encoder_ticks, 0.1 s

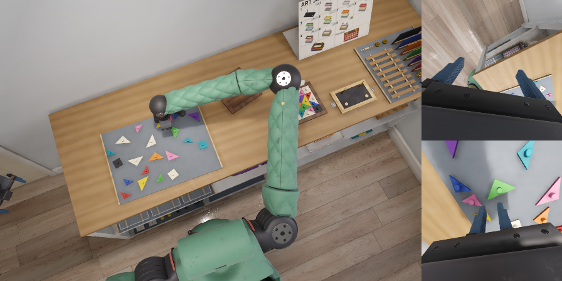R joints 117 27 -116 110 -71 71 -6, 687 -6 858, 0 -1 -100, -99 17 0, 24. L joints 132 87 -106 109 -79 114 -108, 559 632 1044, 0 0 -100, 74 -67 0, 110. Torso joints 461. Camera 102 7 2222, 30 -12 -95, -38 -92 -1
3384,2354,730,3304,1241,2852,1984,24,3555,3039,847,3293,1150,3347,821,110,461

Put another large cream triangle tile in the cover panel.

3376,2301,751,3298,1246,2847,2035,24,3555,3039,847,3293,1150,3347,821,110,461
